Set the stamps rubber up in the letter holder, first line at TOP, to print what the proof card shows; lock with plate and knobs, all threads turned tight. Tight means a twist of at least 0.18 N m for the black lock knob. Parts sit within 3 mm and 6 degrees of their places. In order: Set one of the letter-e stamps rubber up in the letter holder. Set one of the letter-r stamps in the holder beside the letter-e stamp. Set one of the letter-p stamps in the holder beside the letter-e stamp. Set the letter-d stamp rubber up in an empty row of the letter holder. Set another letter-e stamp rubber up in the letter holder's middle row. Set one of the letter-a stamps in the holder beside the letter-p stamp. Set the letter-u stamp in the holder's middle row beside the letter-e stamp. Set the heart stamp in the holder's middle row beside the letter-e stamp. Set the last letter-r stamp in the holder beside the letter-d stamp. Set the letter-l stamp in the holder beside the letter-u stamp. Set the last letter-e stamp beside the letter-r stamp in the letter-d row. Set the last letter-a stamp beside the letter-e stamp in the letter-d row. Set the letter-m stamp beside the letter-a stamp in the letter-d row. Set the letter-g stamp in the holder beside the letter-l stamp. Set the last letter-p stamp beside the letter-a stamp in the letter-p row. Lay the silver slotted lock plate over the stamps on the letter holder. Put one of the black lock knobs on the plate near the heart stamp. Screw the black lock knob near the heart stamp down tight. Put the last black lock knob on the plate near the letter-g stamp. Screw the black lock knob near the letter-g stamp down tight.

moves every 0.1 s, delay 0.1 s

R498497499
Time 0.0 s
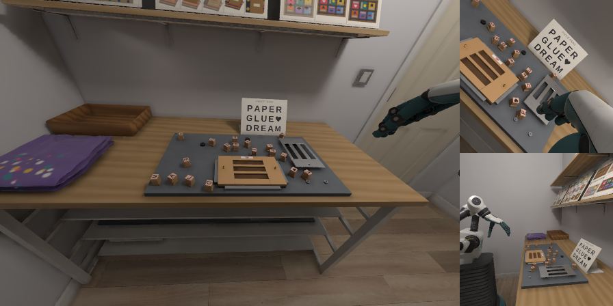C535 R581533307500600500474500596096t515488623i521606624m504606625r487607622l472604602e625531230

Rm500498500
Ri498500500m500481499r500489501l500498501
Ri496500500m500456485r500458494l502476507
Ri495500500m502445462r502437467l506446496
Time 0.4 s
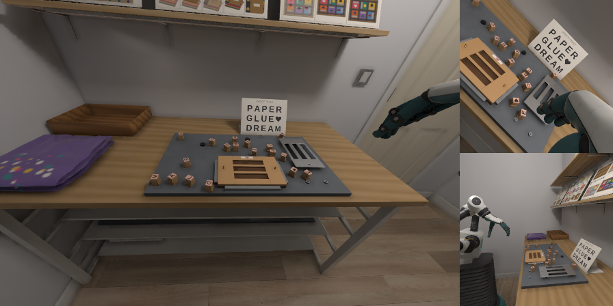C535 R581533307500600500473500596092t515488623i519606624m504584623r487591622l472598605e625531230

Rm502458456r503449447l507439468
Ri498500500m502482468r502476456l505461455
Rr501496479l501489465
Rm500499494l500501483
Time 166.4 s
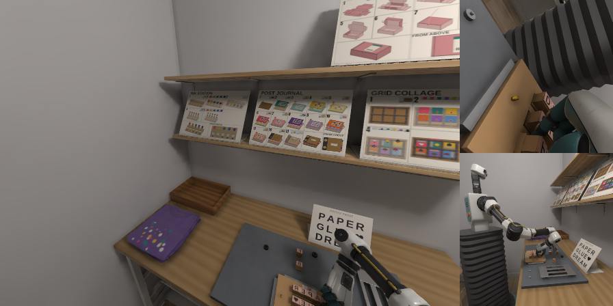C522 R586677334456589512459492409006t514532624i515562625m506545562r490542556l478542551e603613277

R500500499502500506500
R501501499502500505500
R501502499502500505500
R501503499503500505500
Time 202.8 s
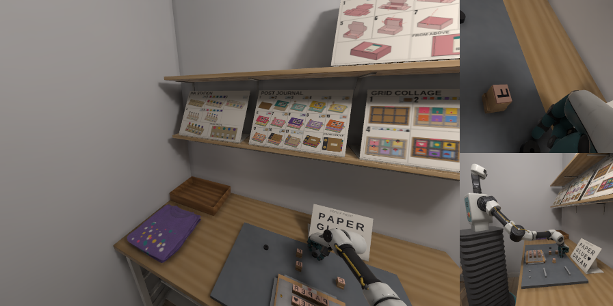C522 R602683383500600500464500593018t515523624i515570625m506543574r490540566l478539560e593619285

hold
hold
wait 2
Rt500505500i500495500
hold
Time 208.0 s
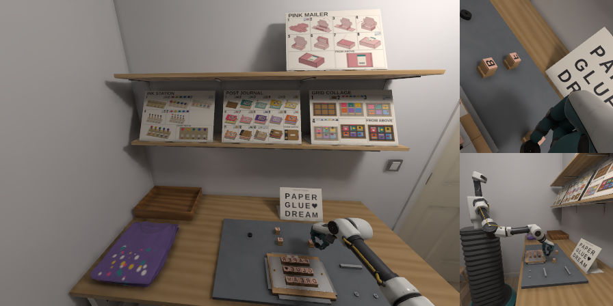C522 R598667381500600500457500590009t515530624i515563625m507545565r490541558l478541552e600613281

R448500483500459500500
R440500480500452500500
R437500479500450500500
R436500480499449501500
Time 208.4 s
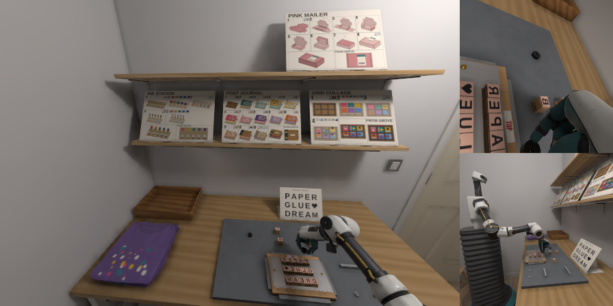C522 R577668374501600500413501550009t515530624i515563625m507545565r490541558l478541552e593618286

R437501480499450501500
R442500481499454500500
R451500483499461500500
R468500489499474500500
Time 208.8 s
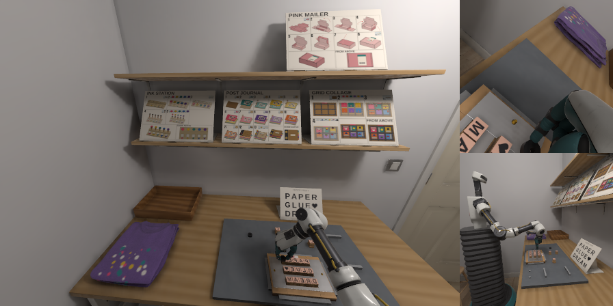C522 R552669366500600501402500482009t515530624i515563625m507545565r490541558l478541552e572626295

R483502494499487500500
R494504497499495500500
R499506498
R500504498
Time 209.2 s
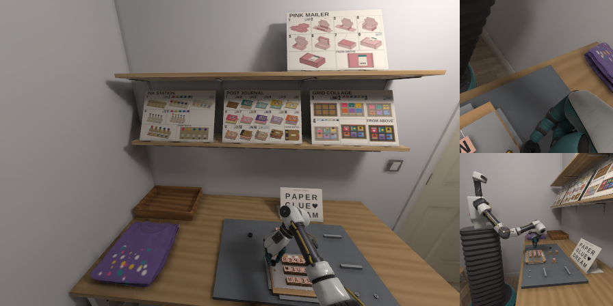C522 R546671364500600500407500464009t515530624i515563625m507545565r490541558l478541552e567627297

hold
hold
hold
R499499498
R500501497
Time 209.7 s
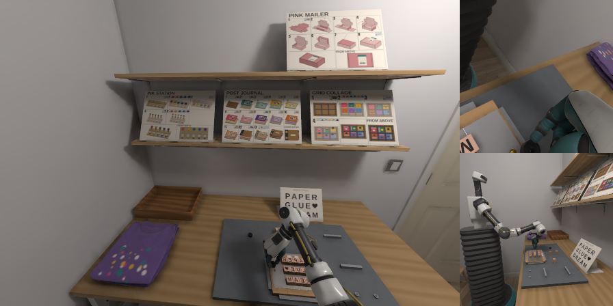C522 R546672363500600500407500464009t515530624i515563625m507545565r490541558l478541552e567627297

R501502496
R502502495
R502502495
R502502496501500500500
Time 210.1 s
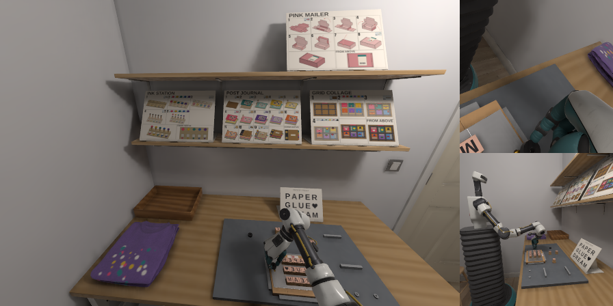C522 R547673362500600499407500464009t515530624i515563625m507545565r490541558l478541552e568627295

R501502496
R500503496
R500503497
R499504498
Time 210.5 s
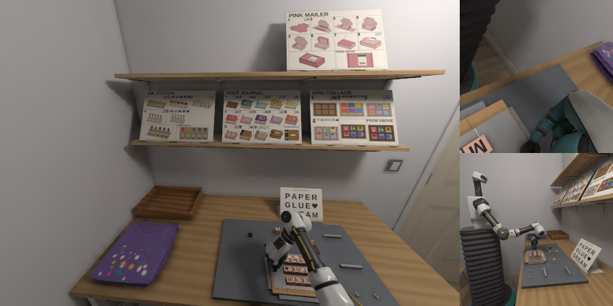C522 R547675361500600500407500464009t515530624i515563625m507545565r490541558l478541552e568628294

R499504499
R499498499
hold
hold
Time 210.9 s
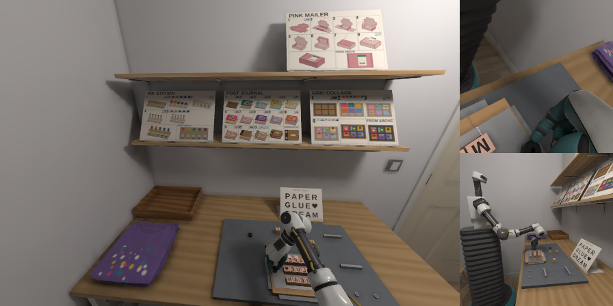C522 R548676361500600500407500464010t515529624i515563625m507545565r490541558l478541552e568628294

hold
hold
hold
R499499499500504500500
R499499500500523500500t502512497i502490497r500501499
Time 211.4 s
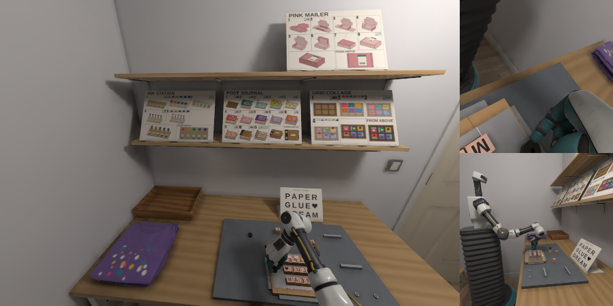C522 R548676361500600500406500466010t515529624i515563625m507545565r490541558l478541552e569628294

R499499501500543501500t502515496i502487496m500500499
R499499500500553501500l500501499
R499499499501554501500r500501499
R499499499501553500500m500500499
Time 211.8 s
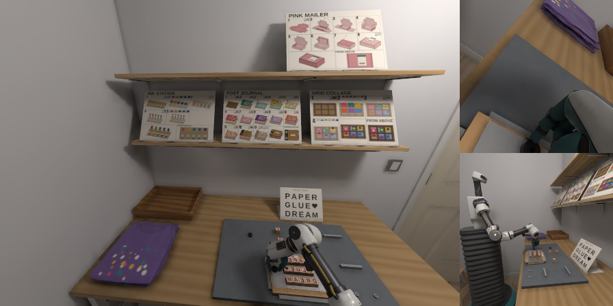C522 R547676362500600499403500526009t515530624i515563625m507545564r490542557l478542551e578631282

R499499500501552500500
R499499500501550500500
R499499499501550500500
R499499499501550499500
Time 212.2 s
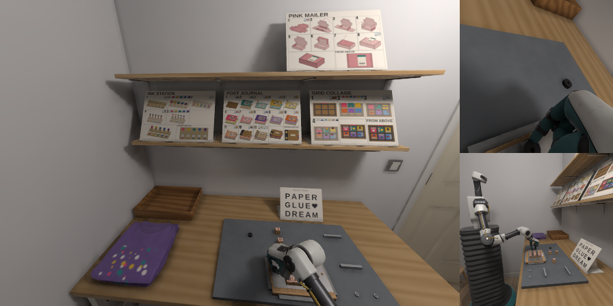C522 R547676361499600500456499590009t514531624i515563625m507545563r490543556l478542551e575639263

R499499499500551499500
R500499499500552499500
R500500499500554499500
R499500499499555498500
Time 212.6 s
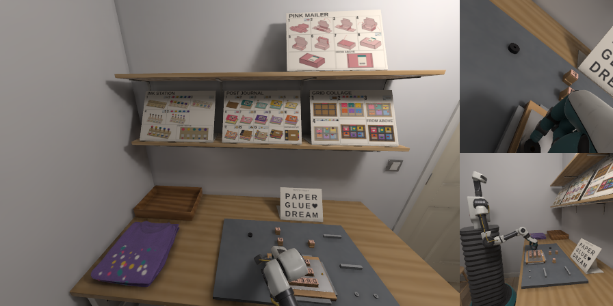C522 R548676361499600501530499595008t515531624i515564625m507545563r490543556l478542551e551646260

R499499499499556498500
R499499499499556499500
R499500499500556499500
R499499498499557499500
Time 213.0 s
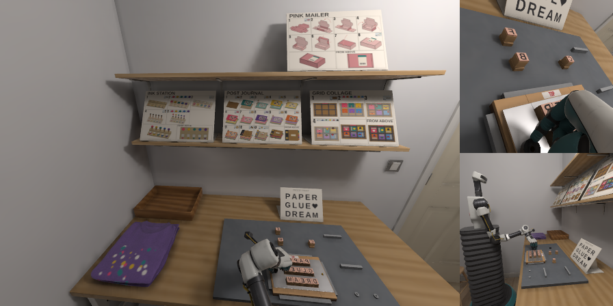C522 R548676362500600501591500542008t515531624i515564625m507545563r490543556l478542551e534643272

R499499498499557499500
R498499499499548499500t501509498i501490498
R498497499499527499500t500502500i500498500
R499497498500502500500t500498500i500501500
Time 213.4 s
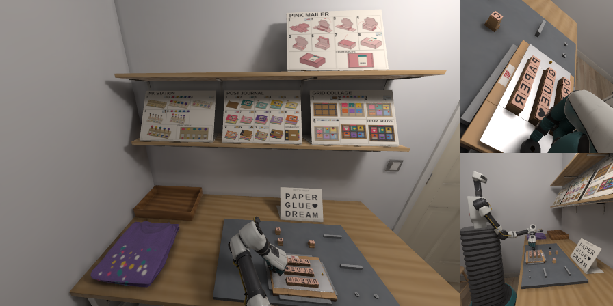C522 R547676361501600500597499478009t516531624i515565626m507545563r490543556l478542551e529636287

R499497498500472501500t500496500i500503500
R499496498500451501500t499495500i500505500m500500501r500500501l500500501
R500496498501443500500t499495500i500504499m500499505r500499502l501498503
R500497499501441499500m500500506r500498506l501497504
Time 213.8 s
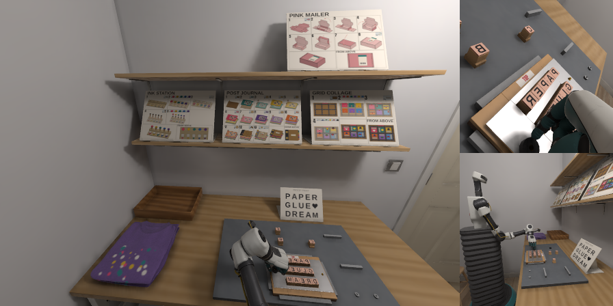C522 R547676361500600500594500535016t515526624i515570626m507544564r490542557l478541552e533643274

R501498500501440499500t500498500i500500499m500500506r500499504l500499504
R501498500501442500500m499500506l500500502
R500498500501443501500i500499500m500499504r500500502l500500502
R499497501501443501500m500499503
